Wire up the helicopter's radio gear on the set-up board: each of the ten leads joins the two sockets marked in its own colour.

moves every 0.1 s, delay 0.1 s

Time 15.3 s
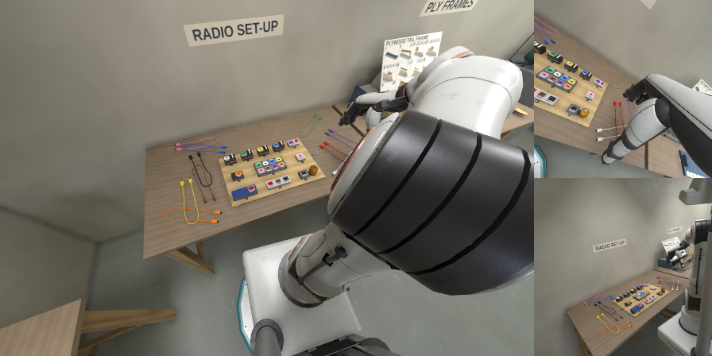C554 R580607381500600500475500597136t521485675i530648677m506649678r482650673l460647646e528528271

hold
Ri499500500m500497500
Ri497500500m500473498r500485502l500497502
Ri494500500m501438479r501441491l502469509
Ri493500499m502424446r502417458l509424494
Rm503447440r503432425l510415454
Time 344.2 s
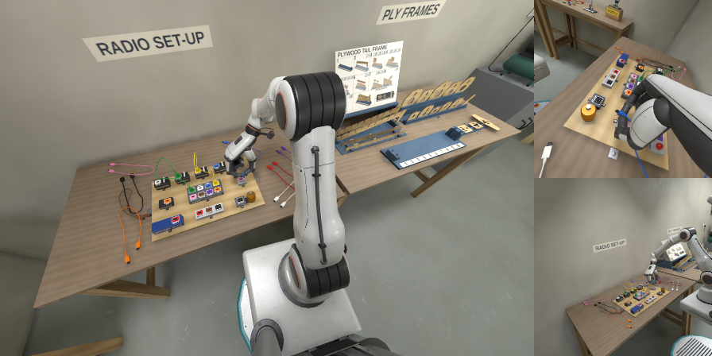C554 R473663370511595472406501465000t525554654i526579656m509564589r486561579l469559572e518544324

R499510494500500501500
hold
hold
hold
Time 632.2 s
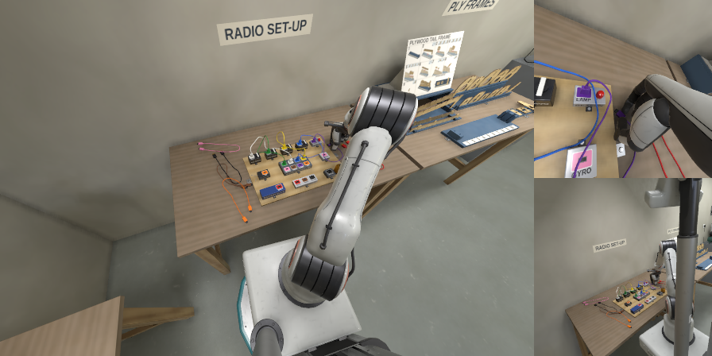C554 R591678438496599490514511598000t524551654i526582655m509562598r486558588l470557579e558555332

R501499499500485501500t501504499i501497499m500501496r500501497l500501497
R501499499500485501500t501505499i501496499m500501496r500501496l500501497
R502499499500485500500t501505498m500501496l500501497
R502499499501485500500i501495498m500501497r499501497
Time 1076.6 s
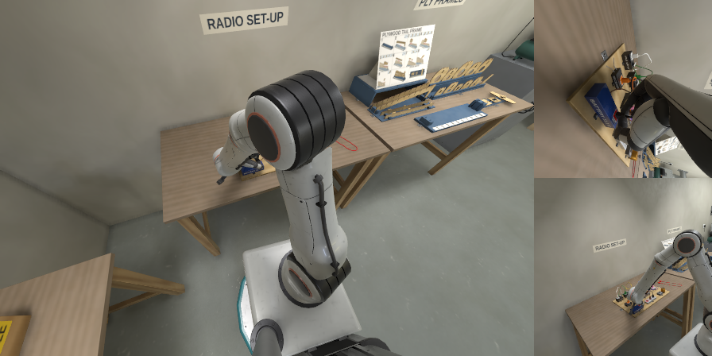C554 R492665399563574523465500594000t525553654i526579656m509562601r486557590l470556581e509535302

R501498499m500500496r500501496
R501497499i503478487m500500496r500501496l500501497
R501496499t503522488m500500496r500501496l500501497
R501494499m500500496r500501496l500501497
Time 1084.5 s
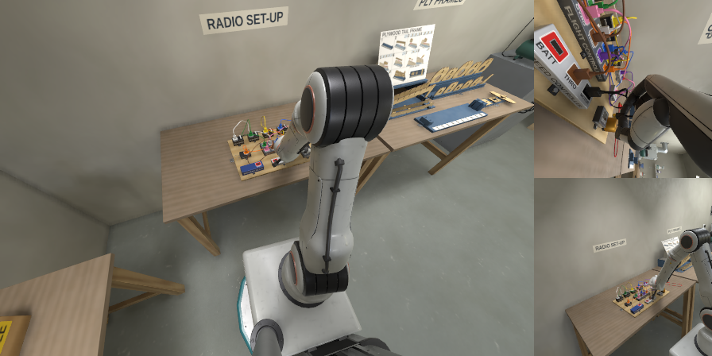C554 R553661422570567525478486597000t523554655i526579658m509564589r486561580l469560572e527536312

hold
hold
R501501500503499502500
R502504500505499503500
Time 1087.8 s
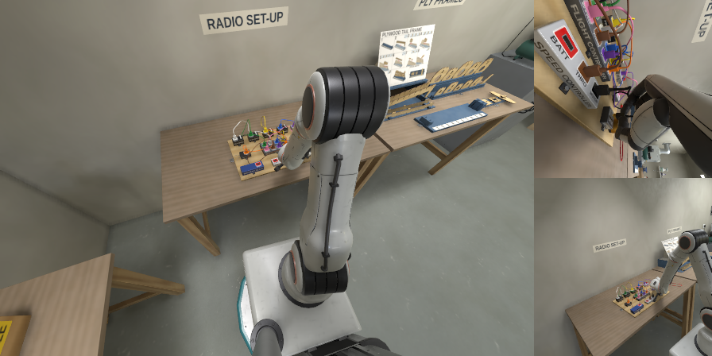C554 R554665422566568532477479595000t523554655i526579658m509564589r486561580l469560572e528538315

R500504499
hold
hold
hold
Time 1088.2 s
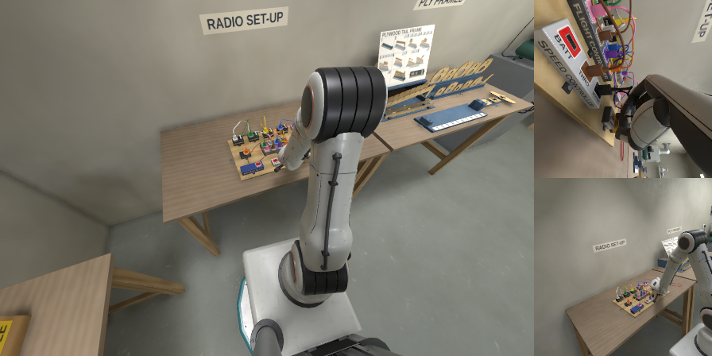C554 R554666422566568532476478595000t523554654i526579658m509564589r486561580l469560572e528538316

R501500499
R501498499
R501496500
R500495500
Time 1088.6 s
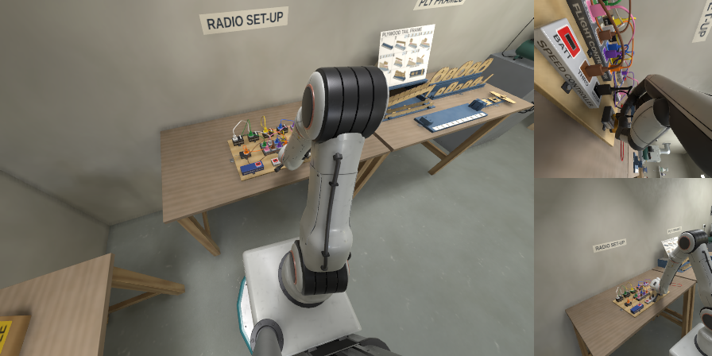C554 R554665422566568532476479595000t523554655i526579658m509564589r486561580l469560572e528538315

R499497498
R498499496
R498501497
R499502499
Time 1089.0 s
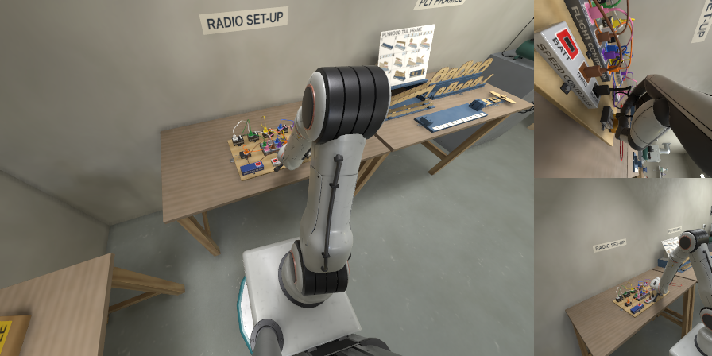C554 R553665421566568532477479595000t523554655i526579658m509564589r486561580l469560572e528537314

R500504499
R500504499
R500503499
hold
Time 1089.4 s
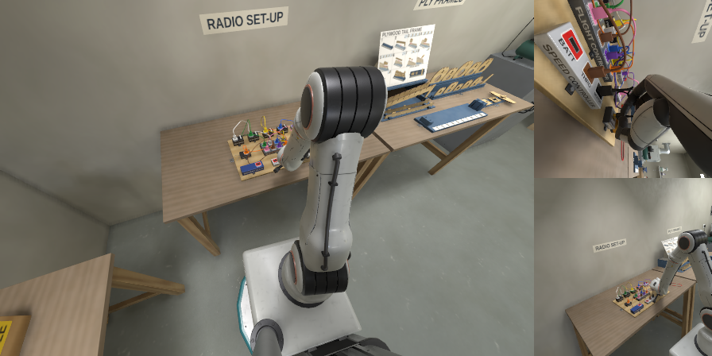C554 R553666421566568532477478595000t523554654i526579658m509564589r486561580l469560572e528538315

hold
R501501500499503499500
R501501500498505499500
R501501500497499500500
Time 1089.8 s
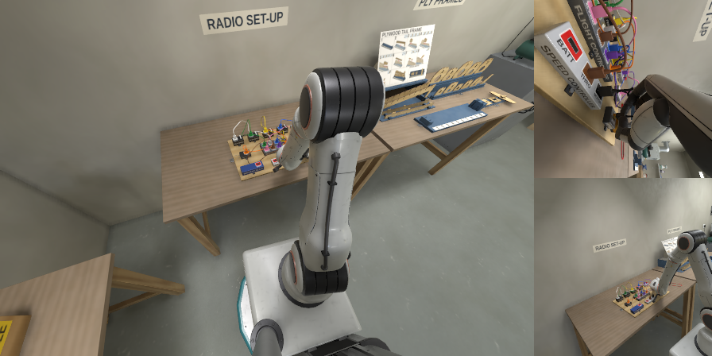C554 R553666422567568529479479596000t523554654i526579658m509564589r486561580l469560572e527538316

R501501500497494501500
R502501500497499502500
R502501500498505501500
R501502499500500500500
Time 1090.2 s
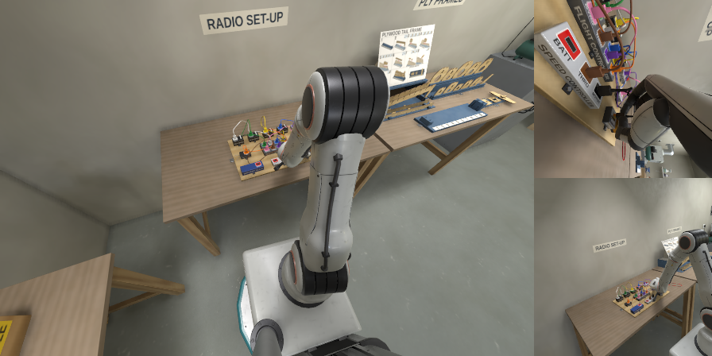C554 R553666422566570527478483596000t523554654i526579658m509564589r486561580l469560572e528538315

R501503498503493500500
R500503498502498499500
R500503499500506498500
R500504500499504499500
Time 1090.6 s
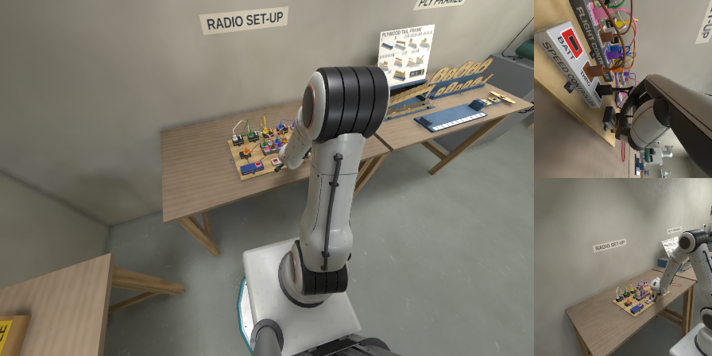C554 R553666422567569529478481596000t523554654i526579658m509564589r486561580l469560572e527538316

R501504499499499501500
R501504499499498501500
R501504499
hold
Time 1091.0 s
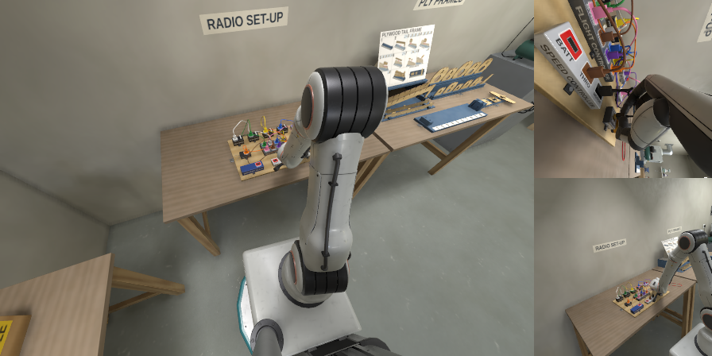C554 R553666422566569529476482596000t522554654i526579658m509564589r486561580l469560572e528538315

hold
R502503500498504502500
R502503500497506503500
R502503499499499503500
R502503498502491503500
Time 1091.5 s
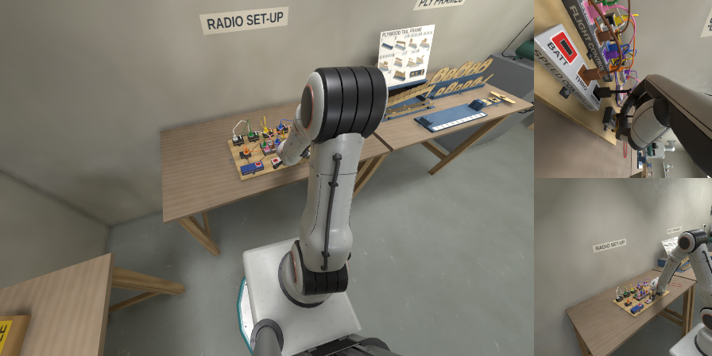C554 R554666422565571525481484597000t522554654i526579658m509564589r486561580l469560572e528538315

R502504499501495501500
R500504501498506497500
R500505500497506497500
R501505499500496501500
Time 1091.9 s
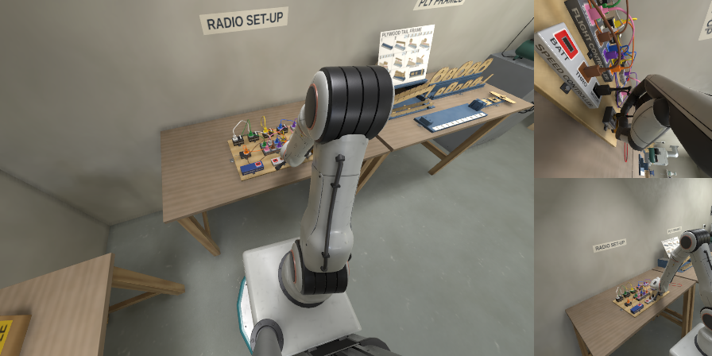C554 R553666422564572527478483596000t522554654i526579658m509564589r486561580l469560572e528538315

R502505498501495503500
R502506499500503500500
R501506499499506498500
R501506499499502499500
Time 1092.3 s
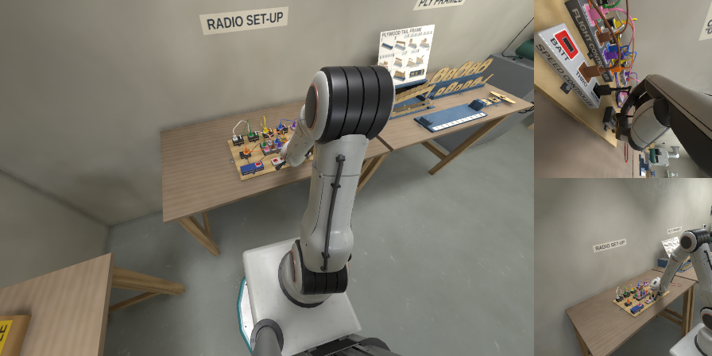C554 R554667422564572527478483596000t522554654i526579658m509564589r486561580l469560572e528538315

R501506499500498500500
hold
hold
hold
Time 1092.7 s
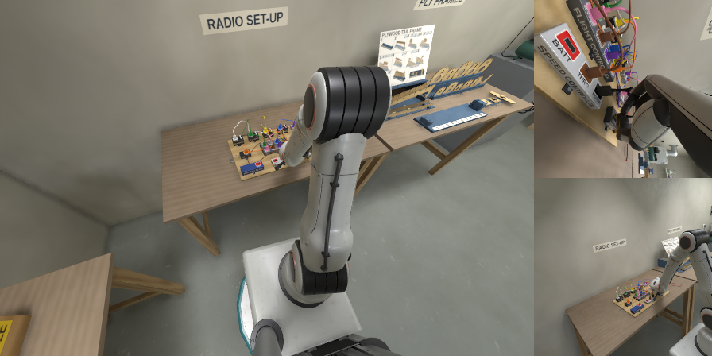C554 R553667422564572528477483596000t521554654i526579658m509564589r486561580l469560572e528538315

R501505499500504499500
R501505499501506498500
R501506498501501498500
R501506498501496498500
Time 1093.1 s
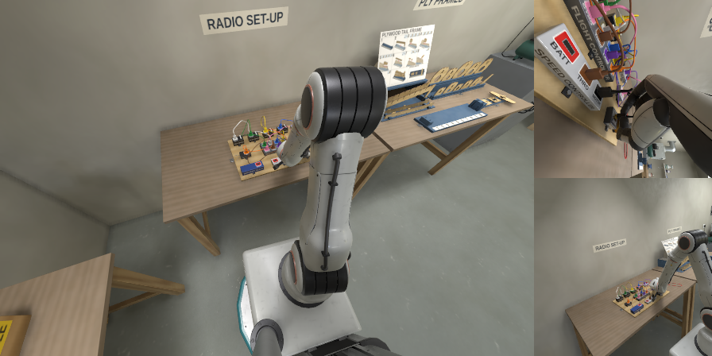C554 R553667422566571526480483596000t520554654i526579658m509564589r486561580l469560572e528538316

R502506499500499500500
R502507499499505501500
R502507499499503500500
R501508498500498500500
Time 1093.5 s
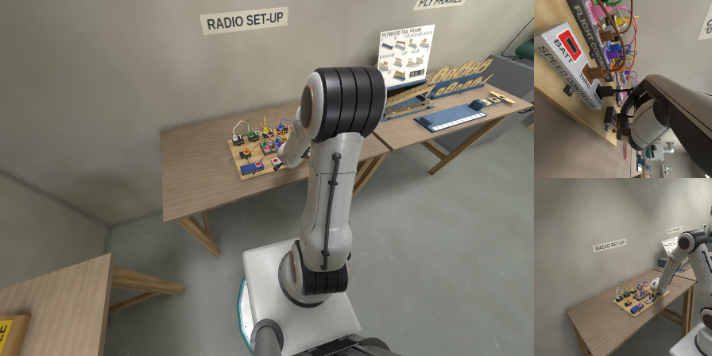C554 R554667422566570527480482596000t520554654i526579658m509564589r486561580l469560572e528538316

hold
R501508499499502500500
R501505499
hold
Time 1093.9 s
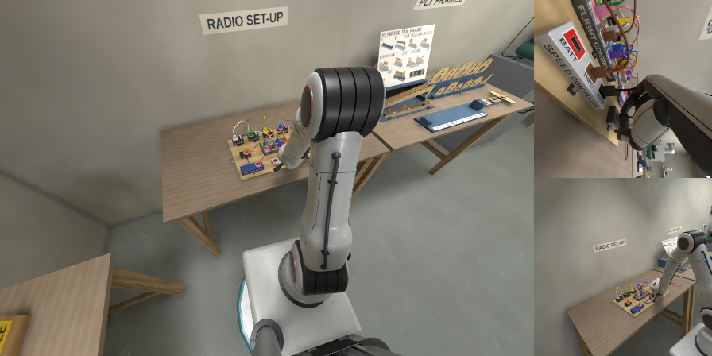C554 R553668422565571528479482596000t520555654i526579658m509564589r486561580l469560572e528539317

hold
hold
hold
R501502499499503499500
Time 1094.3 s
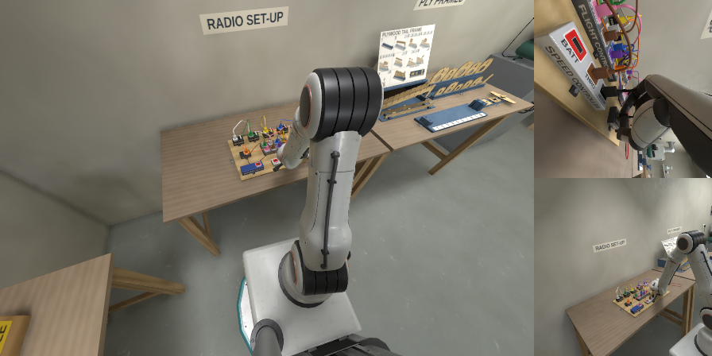C554 R553669422565571527479482596000t520555654i526579658m509564589r486561580l469560572e528539317

R500502500499504497500
R500502499499500496500
R500503499499496497500
R501503499499500500500i505476484
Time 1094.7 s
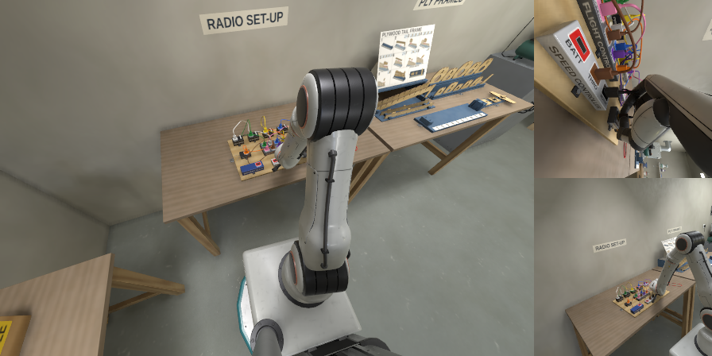C554 R553669422568568527477484596000t520555654i526579658m509564589r486561580l469560572e527539318

R501503499500505502500
R501504499500503501500
R501504499500499499500
hold
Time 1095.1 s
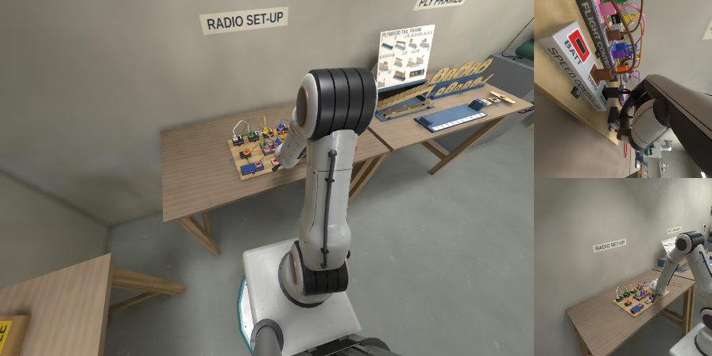C554 R553669422568569526479484596000t519554654i526579658m509564589r486561580l469560572e526540318

hold
R501504499499501500500
hold
hold
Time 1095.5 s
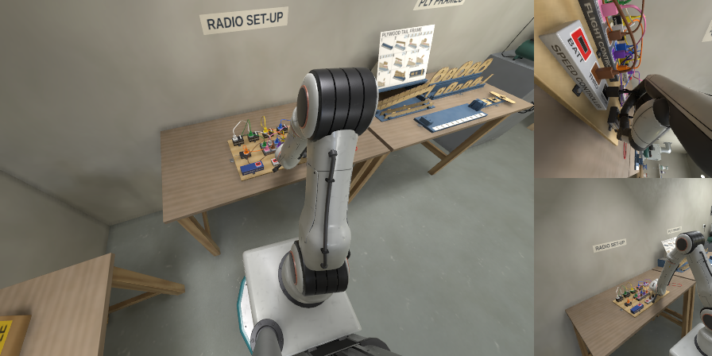C554 R553669422568568527478484596000t520555654i526579658m509564589r486561580l469560572e527540318

Rt508521489i505478486m500499501r499500501l501499501
Rt506511495i502488492m500498506r500498506l501498505
Rt505499499i500500497m500498512r500496512l501497509
Rt505495501i500505499m500499513r500498507l501497510
Rt505494501m500500510
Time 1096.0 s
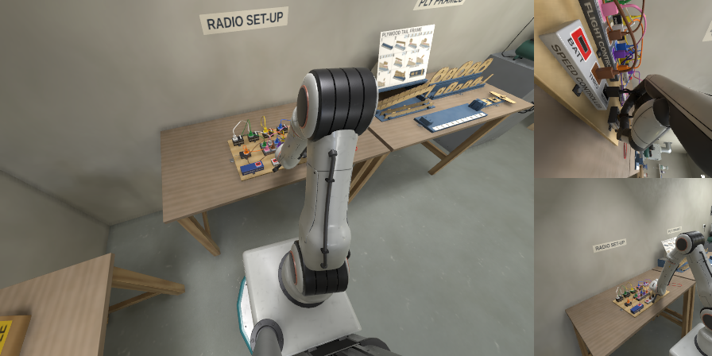C554 R553669422568568526478484596000t521553653i526581656m509562598r486558589l469557579e527540318

Rt504495502i500504500m499501506r500500503
R501500499i500501500m499501505r500499504l500500502
R501496499t504496502r500500503
R501493499498498500500t504496502m500500503r500500502
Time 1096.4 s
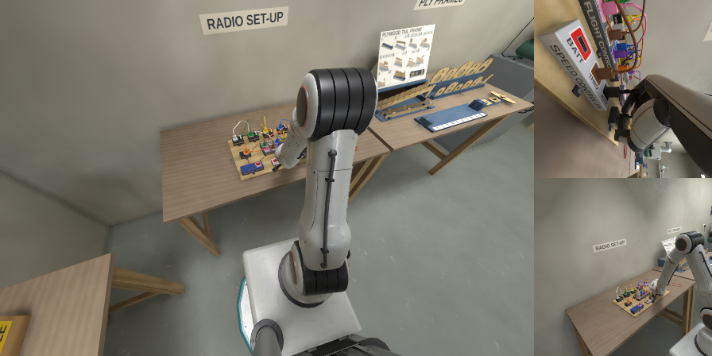C554 R553669422568568526479484596002t524550654i526585657m508562607r486557593l469556584e527540318

R503490499494495501500i499499500m500500501l501500500
R504488500490493502500t499501500
R504489501488491502500t498502499m500500498
R502492500491492502500t498502499m500500498
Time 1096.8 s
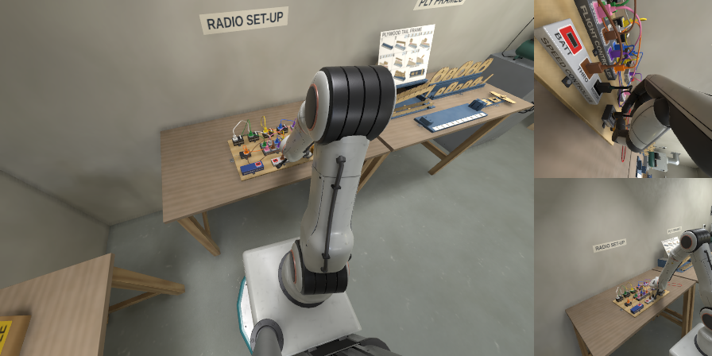C554 R554665422565573523469497595004t526548655i525585657m509562608r486557594l470556585e530536311

Ri500499500m500500498
R500498499499499501500t499501500
hold
hold
